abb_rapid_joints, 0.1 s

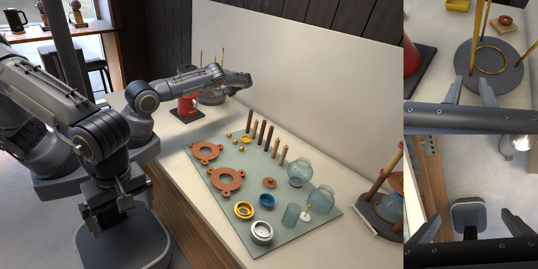R joints -33 38 -14 75 -10 76 25, 510 -57 318, 0 0 -100, 0 -100 0, 110. L joints 86 66 -32 29 -19 76 106, -147 788 93, -75 -16 -64, -21 98 0, 30. Torso joints 580. Base. Camera 851 -121 781, -63 50 -60, 60 80 4
T_ROB_R: MoveAbsJ [-32.8,38.1,-13.7,74.8,-10.5,75.6,24.7], vmax, fine, tool0;
T_ROB_R: g_MoveTo 110.0;
T_ROB_L: MoveAbsJ [86.2,66.4,-32.3,29.5,-18.6,76.2,106.5], vmax, fine, tool0;
T_ROB_L: g_MoveTo 30.2;
Set_torso [579.9];
Set_base [0.0,0.0,0.0];

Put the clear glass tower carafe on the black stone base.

T_ROB_R: MoveAbsJ [-32.9,38.2,-13.7,74.8,-10.5,75.6,24.8], vmax, fine, tool0;
T_ROB_L: MoveAbsJ [86.1,66.3,-32.3,29.5,-18.7,76.0,106.4], vmax, fine, tool0;
Set_base [0.0,-0.1,0.0];
